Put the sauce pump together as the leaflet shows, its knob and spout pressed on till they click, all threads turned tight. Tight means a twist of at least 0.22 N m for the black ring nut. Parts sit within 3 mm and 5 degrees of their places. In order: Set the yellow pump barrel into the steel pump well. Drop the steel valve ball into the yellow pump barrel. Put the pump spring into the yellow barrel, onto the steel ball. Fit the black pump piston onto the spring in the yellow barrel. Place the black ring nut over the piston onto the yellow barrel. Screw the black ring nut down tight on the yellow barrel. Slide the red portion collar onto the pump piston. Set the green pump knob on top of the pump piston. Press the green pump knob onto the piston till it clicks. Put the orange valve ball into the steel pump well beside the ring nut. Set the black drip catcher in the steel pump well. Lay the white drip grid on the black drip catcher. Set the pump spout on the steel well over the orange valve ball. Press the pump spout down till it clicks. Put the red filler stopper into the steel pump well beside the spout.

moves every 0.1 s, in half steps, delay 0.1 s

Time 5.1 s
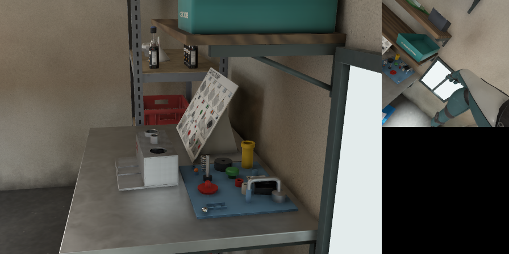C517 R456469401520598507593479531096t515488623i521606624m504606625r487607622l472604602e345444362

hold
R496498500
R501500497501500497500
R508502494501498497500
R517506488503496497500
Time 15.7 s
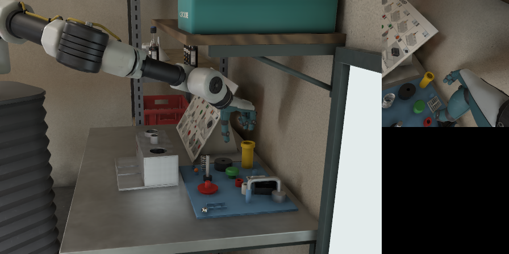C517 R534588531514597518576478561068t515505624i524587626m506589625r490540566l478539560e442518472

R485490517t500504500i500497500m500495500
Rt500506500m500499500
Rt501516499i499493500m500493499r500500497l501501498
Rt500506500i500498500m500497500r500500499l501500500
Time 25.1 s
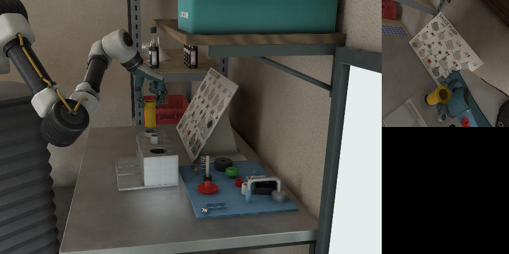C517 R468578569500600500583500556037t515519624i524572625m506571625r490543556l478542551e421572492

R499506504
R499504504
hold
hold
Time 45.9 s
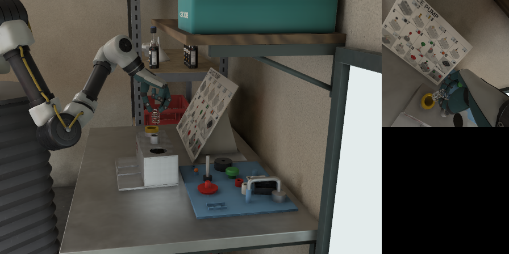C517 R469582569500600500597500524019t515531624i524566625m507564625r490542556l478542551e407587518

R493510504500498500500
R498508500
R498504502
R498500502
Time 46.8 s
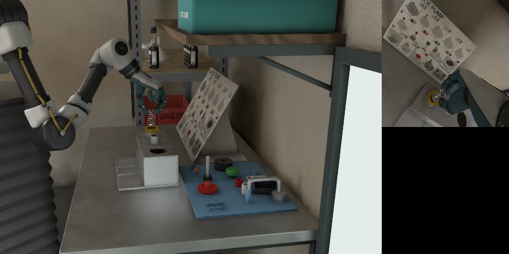C517 R468584569500600500597500525019t515531624i524566625m507564625r490542556l478542551e404587517

R500518500
R500520500
R498526500
R498530500
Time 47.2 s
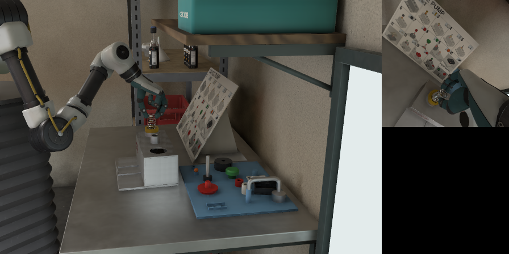C517 R469588569499600500597501524019t515531624i524566625m507564625r490542556l478542551e402588515

R497528503
R497522503t501508498i499496499m499496498r500501500
R498510502t500503500i500499500m500499500
Rt500499500i500501500m500501500r500499500
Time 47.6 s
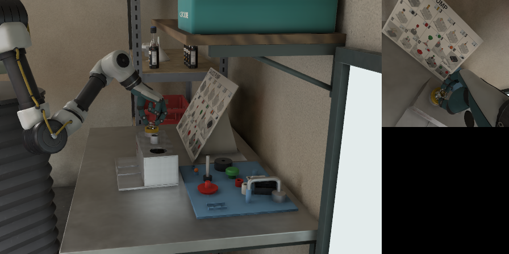C517 R469594569499600500597501524019t515530624i524566625m506564625r490543556l478542551e399588514

Rt500497500i500503500m501503500r500499500
R498498502t500495500i500505500m500505500
Rt500492500i500507500m500507500r500499504l500498504
Rt500494500i500503500m500505500l500499503
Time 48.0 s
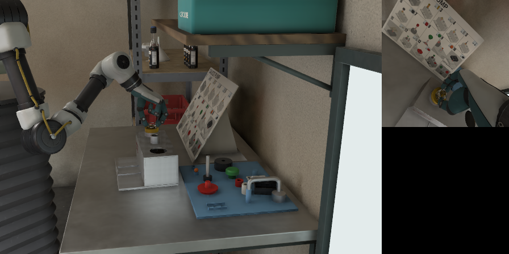C517 R469594569499600501597501524030t515525625i524571625m507569625r490542557l478542551e399588514

Rr500499508l501498506
Rl500499502
Rl501498503
Rr500500502l501499503
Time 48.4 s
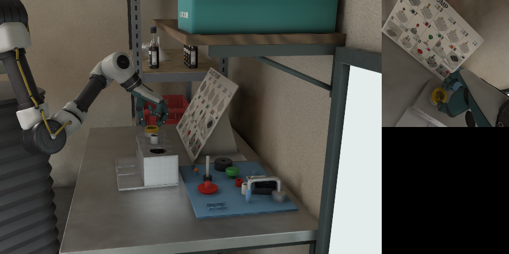C517 R469594569499600501597501524035t515522624i524572625m507572625r490540564l478540556e399588514

Rr500500502l501500504
Rl500500502
Rl500500501
R502490498
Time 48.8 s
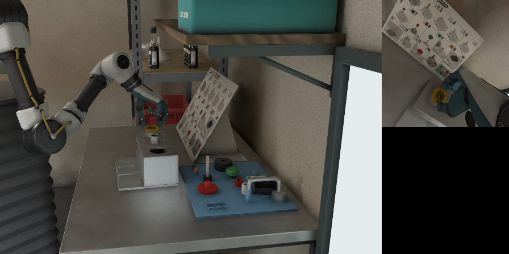C517 R469594569499600501597501524035t515522624i524572625m507572625r490540566l479539559e399588514

R509476494500502500500
R528474480500510500500t500502500m500499500
R553486462498518500500t501507499i500497500m500497500r500500498l500500499
R572502446498522500500t500502500i500499500m500499500r499500500l500501500
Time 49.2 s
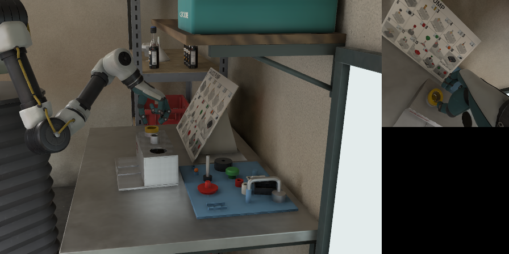C517 R473591566499600500598501520034t515522624i524572625m507572625r490540566l479539559e408584507

R581510438500520498500t500505499i500497500m500498500r500500499l500500499
R579510432500518498500t499500500i500499500r500500501l500500501
R575510431500516498500t500505499i500498499m500497499r500500499l500500499
R575510429500516498500t500500501i500499500m500499500r500500501l500500501
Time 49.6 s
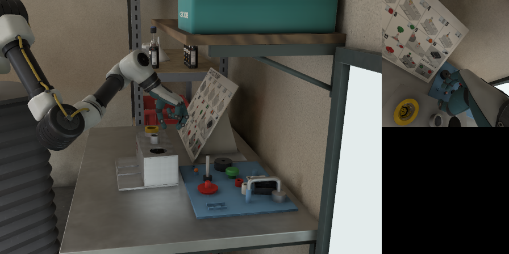C517 R489593553499600500600501506027t515527624i524569625m507569625r490540566l478539559e423567485

R573510429500514498500t501504500i500498500m500498500r500500499l501500499
R573510429500514500500t500499500i500501500m499500500r500500501l501500501
R570512428500514500500t500497500i500500501
R560516436500514498500m500501500l500500501
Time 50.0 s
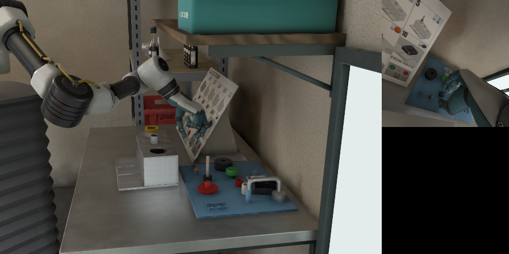C517 R507597537499600500600501495025t515528624i524569625m506568625r490540566l479539559e432546473

R545520451500510498500
R527522472500506498500
R512520489
R502514498i500500499
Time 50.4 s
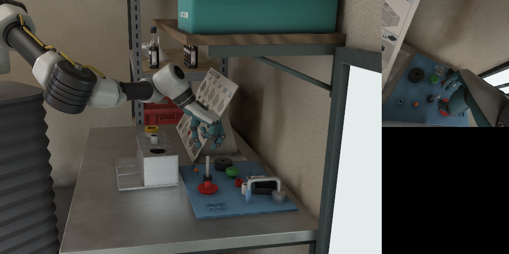C517 R513601530500600500599500490028t515525624i524568626m506568625r490540566l479539560e432547473

R498506502
hold
hold
hold
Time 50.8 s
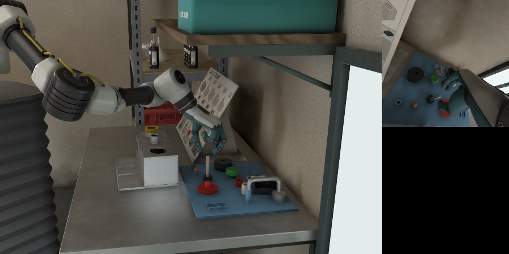C517 R514603530500600500600500490028t515525624i524568625m506568625r490540566l479539560e431549474

R498514500
R498530500
R496540501
R498538500500500500500t500504500i500496500m500496500
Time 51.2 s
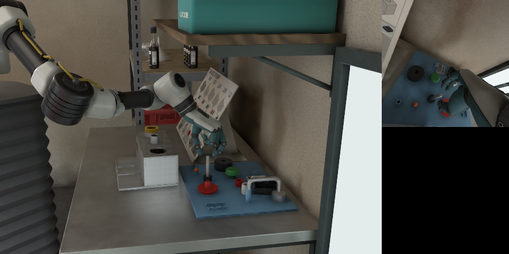C517 R514607529500600500599500490028t515525624i524568625m506568625r490540566l479539560e429555477

R498532502
R498522502t500504500m500496500
Rt500504500i500496500m500496500
R498502500t500504500i500496500m500496500
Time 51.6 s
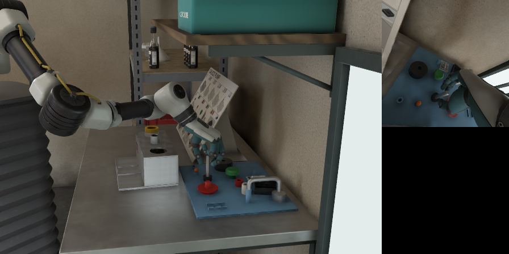C517 R513613529500600500599500490020t515529624i524564625m506564625r490540566l479539560e426561480

Rm500496500
Rt500504500i500496500m500496500
Rt500504500i500496500m500496500
Ri500496500m500496500
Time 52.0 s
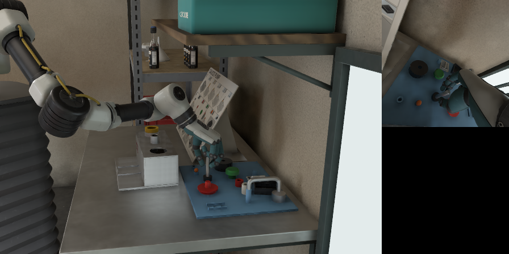C517 R513614529500600500599500490011t515533624i524560625m506559625r490540566l479539560e426561480

Rt500504500i500496500m500496500
Rt500504500i500496500m500496500
Rt500502500i500495500m500495500
R498486502i500499500m500499500
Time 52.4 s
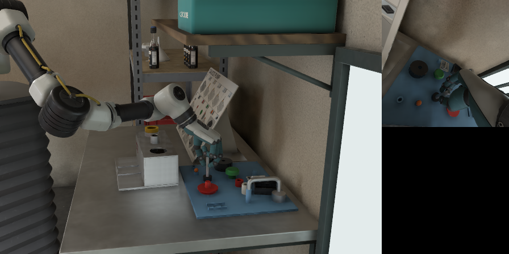C517 R513614529500600500599500490004t515536625i524556626m507555625r490540566l479539560e426561480

R498468502t500506498i499498499m500498499r500500498l500500499
R490448512500498500500t501510496i499498498m499498497r500500497l501500497
R478434531500496500500t501509497m499497498
R464430553500494500500t501509497i499495498m499495498r500500497
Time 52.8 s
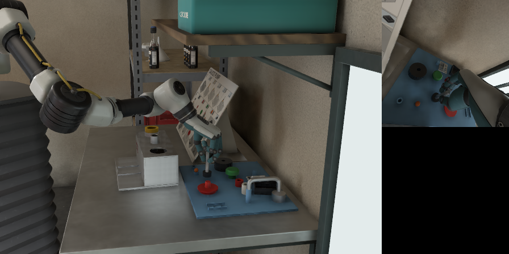C517 R512605532500600500600500491002t515538624i524556625m506555624r490540564l479539557e429555476

R453434567500490500500i498494498m500496499r500500497l501500497
R445440577500486502500i498493498
R441446578500482502500r500500497
R437448577500478500500r500500497l500500498
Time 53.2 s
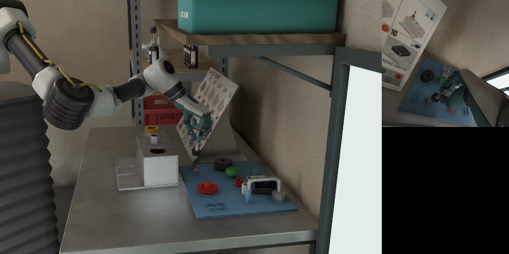C517 R503594544500600500600500499001t515538624i524556625m506554625r490540561l480539555e429559481

R431452570500472500500
R425452567500468500500
R417454563500468500500r500501498l500501498
R413456560500468500500
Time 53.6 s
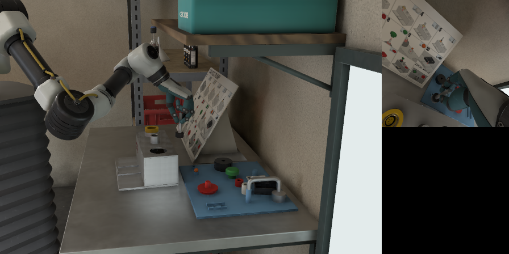C517 R488585558500600500598500518001t515538624i524556625m506553625r490540559l479539553e425569490

R414460555500468502500
R422470547500472502500t500507498r499501499l500501499
R439486538500480502500
R461498527500488500500
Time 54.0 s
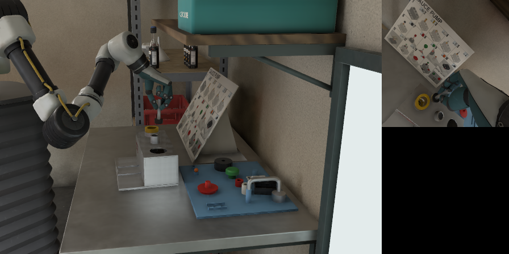C517 R472578567500600500593500538001t515538624i524556625m506553625r490541557l479541551e416580505

R481508514t501508498m500498499r500502499l500501500
R495508505
R498508500
R498504500
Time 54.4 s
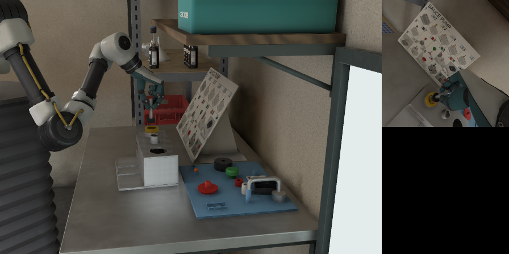C517 R469580570500600500591500541001t515538624i524556625m506554625r490543556l478542551e412583508

hold
hold
R498498502
R498498502
hold
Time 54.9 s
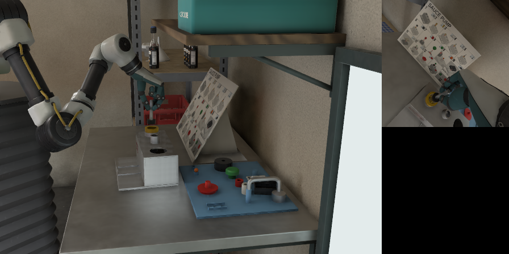C517 R469581569500600500591500541001t515538624i524556625m506554625r490543556l478542551e412583508

hold
hold
hold
R497498505
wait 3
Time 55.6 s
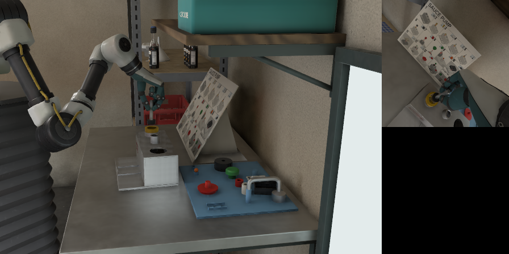C517 R468581570500600500591500541001t515538624i524556625m506554625r490543556l478542551e411583509

R498500500503500497500
R496504499505500497500
R496510499505500497500
R496516501
